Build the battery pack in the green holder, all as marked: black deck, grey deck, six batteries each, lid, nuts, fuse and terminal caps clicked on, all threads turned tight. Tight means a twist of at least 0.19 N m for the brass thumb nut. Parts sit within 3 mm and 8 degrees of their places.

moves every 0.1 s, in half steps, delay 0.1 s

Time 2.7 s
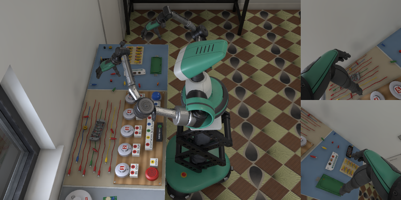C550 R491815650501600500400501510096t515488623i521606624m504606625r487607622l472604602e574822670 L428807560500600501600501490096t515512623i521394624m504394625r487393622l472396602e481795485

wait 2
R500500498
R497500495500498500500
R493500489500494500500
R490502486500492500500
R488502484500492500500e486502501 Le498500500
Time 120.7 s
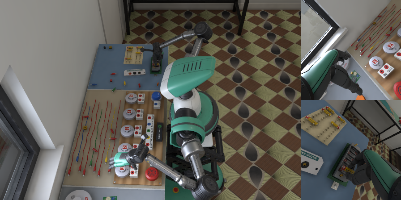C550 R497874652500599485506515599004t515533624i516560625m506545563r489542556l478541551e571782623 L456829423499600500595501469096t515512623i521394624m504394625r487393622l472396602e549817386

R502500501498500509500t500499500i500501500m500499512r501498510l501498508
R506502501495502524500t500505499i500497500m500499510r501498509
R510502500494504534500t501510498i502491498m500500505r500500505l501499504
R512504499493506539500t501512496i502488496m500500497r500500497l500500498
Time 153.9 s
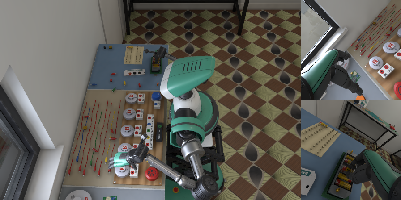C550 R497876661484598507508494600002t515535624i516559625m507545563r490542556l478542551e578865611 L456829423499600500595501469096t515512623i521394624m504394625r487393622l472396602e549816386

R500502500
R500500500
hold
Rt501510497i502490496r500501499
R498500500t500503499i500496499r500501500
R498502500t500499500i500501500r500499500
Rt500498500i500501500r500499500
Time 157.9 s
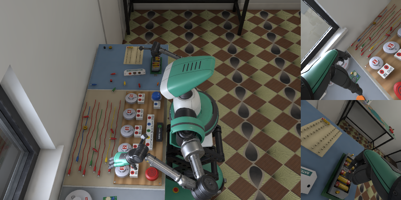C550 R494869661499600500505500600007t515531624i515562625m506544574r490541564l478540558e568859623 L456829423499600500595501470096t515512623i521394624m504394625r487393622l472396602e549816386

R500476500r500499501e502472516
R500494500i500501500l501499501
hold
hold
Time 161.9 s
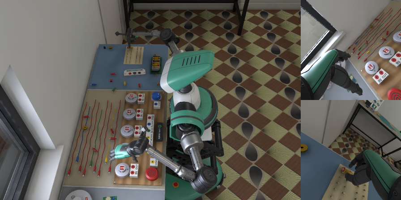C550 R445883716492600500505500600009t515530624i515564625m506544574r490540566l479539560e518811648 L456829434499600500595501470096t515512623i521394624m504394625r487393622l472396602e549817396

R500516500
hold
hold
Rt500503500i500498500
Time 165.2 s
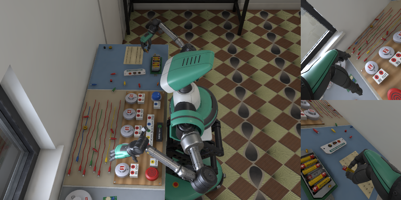C550 R480868682505598481411496454002t515535624i516559625m507545563r490543556l478542551e553843647 L456829434499600500595501469096t515512623i521394624m504394625r487393622l472396602e549817396

R542498459495426497500e491462513
R540498461495430497500e498458511
R539498464495434497500e498464509
R534498469497442497500e502460508
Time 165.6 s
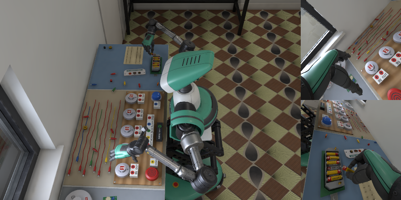C550 R489868674515598484445495416002t515535624i516559625m507545563r490543556l478542551e551837649 L456829434499600500595501469096t515512623i521394624m504394625r487393622l472396602e549817396

R526498473497450497500e504446509
R523500474497456497500e504442509
R521502476499460496500e503452505
R518514479499466496500e503470503
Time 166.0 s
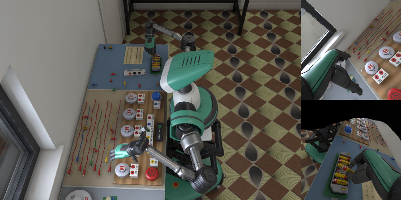C550 R495868669522597489478494403002t515535624i516559625m507545563r490543556l478542551e552828651 L456829434499600500595501469096t515512623i521394624m504394625r487393622l472396602e549817396

R515528484498474499500e498490500
R510528491498484499500e498506500
hold
R502504500
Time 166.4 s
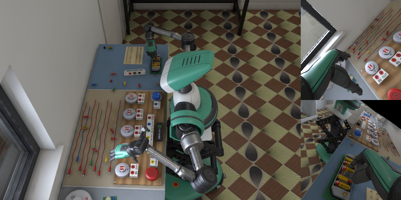C550 R498873666524597492494493400002t515535624i516559625m507545563r490543556l478542551e552824651 L456829434499600500595501470096t515512623i521394624m504394625r487393622l472396602e549817396

R500500500
hold
R500506500502502500500
R498516500504506499500
R500520498
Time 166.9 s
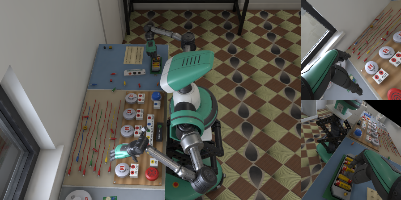C550 R498873666524597492494494400002t515535624i516559625m507545563r490543556l478542551e552825651 L456829434499600500595501469096t515512623i521394624m504394625r487393622l472396602e549817396

R500518498
R500512500e498510499
hold
hold
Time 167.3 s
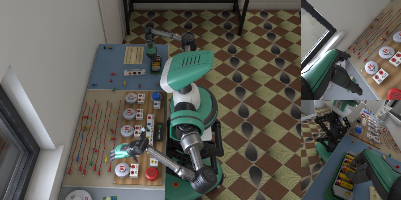C550 R498877666525597493492495400002t515535624i516559625m507545563r490543556l478542551e553826651 L456829434499600500595501469096t515512623i521394624m504394625r487393622l472396602e549817396

hold
hold
Rt502511497i502488496
R500500500t501505499i501495499
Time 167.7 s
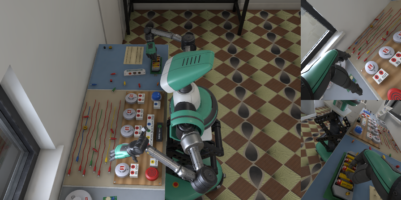C550 R497877666525597493492495400002t515535624i516559625m507545563r490543556l478542551e553826651 L456829434499600500595501469096t515512623i521394624m504394625r487393622l472396602e549816396

Rt500499500i500501500
R500498500e501510498
R500492500t500498500i500501500e501514498
R502486500501500504500t500497500i500502500e509516496
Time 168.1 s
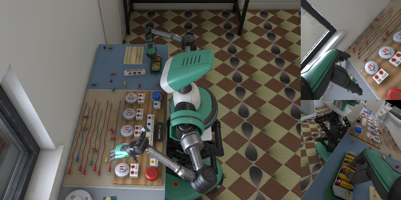C550 R497877666525597493492495400004t515534624i516561626m507545563r490543556l478542551e553827651 L456829434499600500595501470096t515512623i521394624m504394625r487393622l472396602e549817396

R506484499508498525500
R509484496515494544500t500497500m500498503r500499504l501498502
R507488496511494536500i499501500m500499504l500499503
Ri499501500m500499508r500498507l501498506
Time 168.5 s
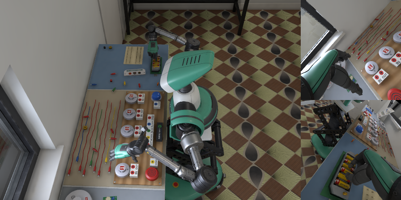C550 R498874666505600500495500400007t515531624i516563626m507544564r490542558l478541552e560833648 L456829434499600500595501469096t515512623i521394624m504394625r487393622l472396602e549816396

R498500500500500502500m500500505l500500504
Rt500499500r500501503l500500502
Rm500500502r500500502l500500502
R502498500t500502500i500497500m499500505r500499503l501499503
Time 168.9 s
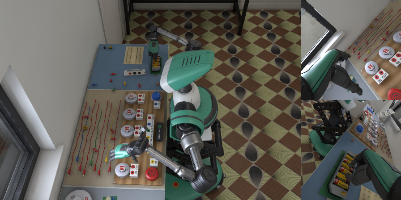C550 R497874666502600501495501400009t515530624i515564626m507544570r490541563l478540557e562835647 L456829434499600500595501469096t515512623i521394624m504394625r487393622l472396602e549816396

R508498498t500504500i501494500
R512502497
R512506499t500504500i501494500
R508508500t500503500i500494500
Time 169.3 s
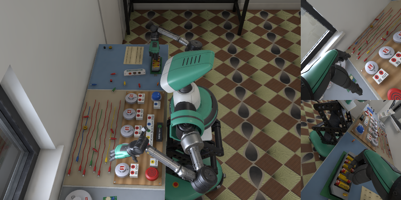C550 R499874666502600501495501400003t515533624i516558626m506544575r490540566l479539559e563835646 L456829434499600500595501469096t515512623i521394624m504394625r487393622l472396602e549816396

R504510501t500503500i500494500
R502512500t500503500i501494499
R500514500t500504500
R498514500t500504500
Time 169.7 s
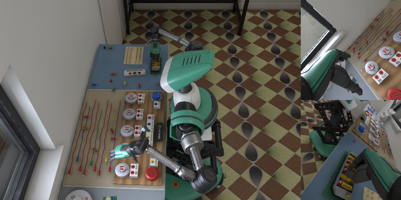C550 R500876666502600501495501400000t515537624i517552626m506544575r490540566l479539560e564836646 L456829434499600500595501469096t515512623i521394624m504394625r487393622l472396602e549816396

R499514502t500504500
R499514502t500501500
R497512503t501506498i501494498m500500498r500500499l500500499
R497512505i501493498m501500497r500500497l500500498
R497512505l501500497
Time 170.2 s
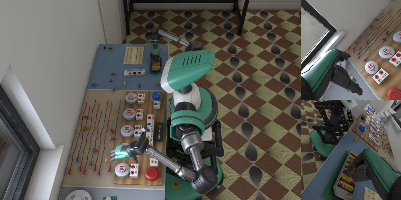C550 R500878665502600501495501400000t515538625i517551625m506544574r490540566l479539559e564836646 L456829433499600500595501469096t515512623i521394624m504394625r487393622l472396602e549816396

Rt500507498m500500497r500500497
Ri501493498m500500497r500501498l501501498
hold
Rm500500498r500501499
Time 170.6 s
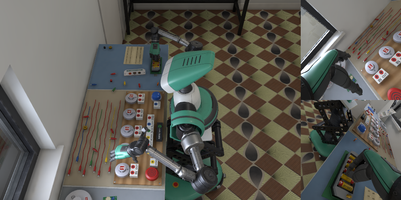C550 R499878665502600501495501400000t516538624i517550625m506544570r490540562l479539556e564836646 L456829433499600500595501469096t515512623i521394624m504394625r487393622l472396602e549816396

R499500504t500504498i500499499m500500501
R499484504t500497499i499508500m500500503r500500502l500500502
R499466504t500492500i498515501m500500505l500500503
R498450500t500492500i498516501l500500502e495486505
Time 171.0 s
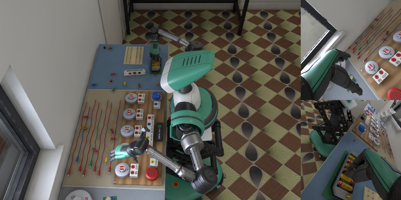C550 R499877666502600501495501400000t515538624i517550625m506544570r490541562l479540556e564836646 L456829434499600500595501470096t515512623i521394624m504394625r487393622l472396602e549816396

R500444498i499510500r500500502l500500502e496476507
R500450498r500500502l500499501e499470506
R500470500e501478504
R500490502l500499501
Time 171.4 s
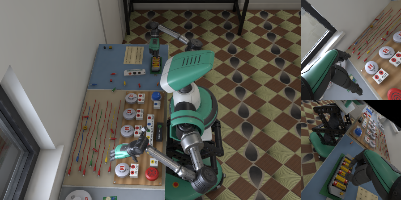C550 R499866666502600501495501400009t515530624i516564625m506544574r490541565l479540559e563832647 L456829433499600500595501470096t515512623i521394624m504394625r487393622l472396602e549816396

R500498502
Ri499500500
hold
Rt499495501i500506501m500500504
